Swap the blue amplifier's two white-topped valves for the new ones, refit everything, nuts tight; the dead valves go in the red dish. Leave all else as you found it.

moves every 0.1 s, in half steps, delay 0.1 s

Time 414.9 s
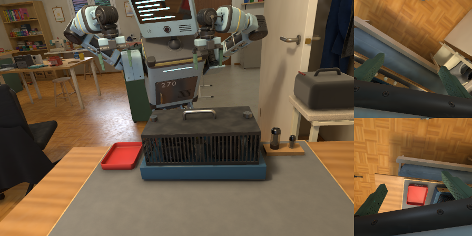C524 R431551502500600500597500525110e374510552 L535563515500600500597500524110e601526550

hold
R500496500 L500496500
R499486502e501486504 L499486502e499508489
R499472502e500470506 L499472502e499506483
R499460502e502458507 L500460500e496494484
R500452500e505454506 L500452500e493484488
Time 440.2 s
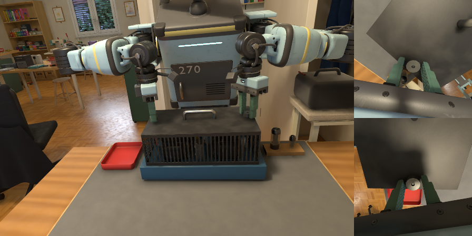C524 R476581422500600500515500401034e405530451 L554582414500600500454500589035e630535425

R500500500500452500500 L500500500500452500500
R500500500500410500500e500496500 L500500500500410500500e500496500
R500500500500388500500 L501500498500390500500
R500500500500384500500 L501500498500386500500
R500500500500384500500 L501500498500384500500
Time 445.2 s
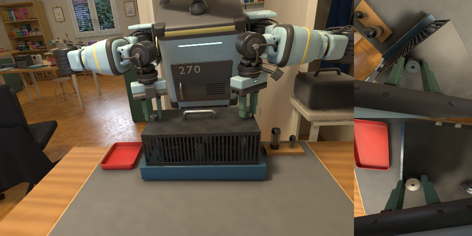C524 R476581422500600500599500511034e405530451 L554581414500600500409500458034e630536425

R500500500500620500500 L500500500500618500500
R500500500500620500500 L500502500500620500500
R500500500500620500500e498498499 L500500500500620500500e500496500
R500500500500618500500 L500500500500620500500
R500500500500612500500 L500498500500612500500
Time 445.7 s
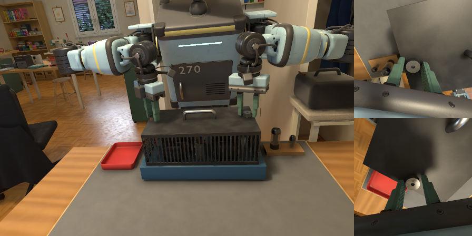C524 R476581422500600500555500416034e405530451 L554582414500600500421500561034e629535425

R500500500500570500500 L500498500500572500500
R500500500500526500500
L500500500500504500500
hold
R500500500500492500466 L500500500500492500466
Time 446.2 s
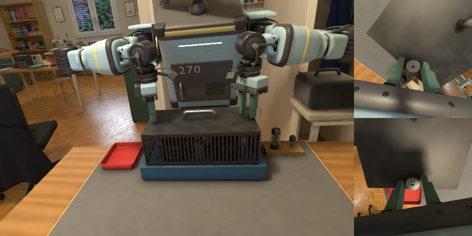C524 R476581422500600500515500401034e405530451 L554581414500600500454500589034e629535425

R500500500500452500500e500494500 L500500500500452500500
R500500500500410500500 L500500500500410500500
R500500500500388500500 L501500498500388500500e500496500
R500500500500384500500 L501500498500384500500
R500500500500384500500 L501500498498384499500
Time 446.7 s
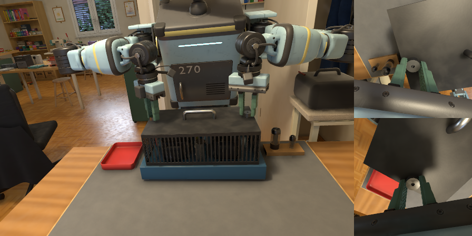C524 R476581422500600500572500431026e405530451 L554581415500600500409500543025e629535425

R500500500500384500500e500498500 L501500498498384499500
R500500500500384500500 L501500498500384500500
R500500500500384500500 L501500498500384500500e502496501
R500500500500386500500 L501500498498386499500
R500500500500386500500 L501500498498386499500
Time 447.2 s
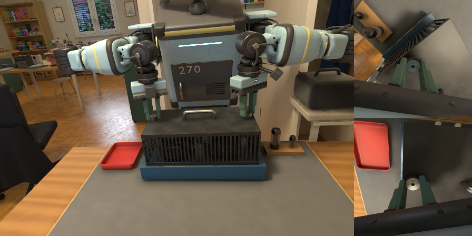C524 R476581422500600500595500530026e405530451 L554581415500600500419500441025e630536425

R500500500500384500500e498498501 L501500498500384500500
R500500500500384500500 L501500498500382500500
R500500500500384500500 L501500498498382499500e498496499
R500500500500384500500 L501500498498384499500
R500500500500384500500 L501500498500386500500
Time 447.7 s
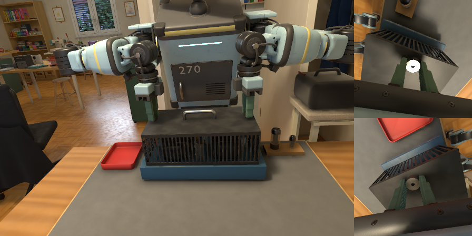C524 R477581422500600500520500598026e405531451 L554581414500600500513500401025e629536425

R500500500500384500500e498498501 L501500498500386500500e500498500
R498500499500384500500 L501500498498384499500
R498500499500386500500 L501500498498384499500
R500500500500386500500 L501500498500384500500
R500500500500384500500e500498500 L501500498500384500500e500496500
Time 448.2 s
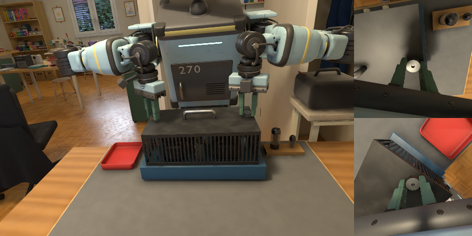C524 R477581422500600500424500565026e405531451 L554581414500600500593500463025e629536425

R500500500500384500500 L501500498500384500500
R500500500500386500500 L501500498498386499500
R500500500500384500500e500500500 L500500500499384498500
R500500500500384500500 L500500500500384500500
R500500500500386500500 L500500500500388500500e500496500
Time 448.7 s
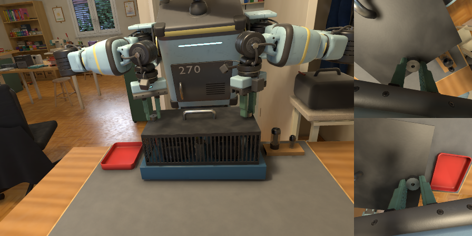C524 R476581422500600500407500464026e405532451 L554581414500600500577500564025e629536425

R500500500500422500500 L501500498500422500500
R500500500500468500500
L501500498500494500500
hold
R500500500500500500510 L500500500500500500510
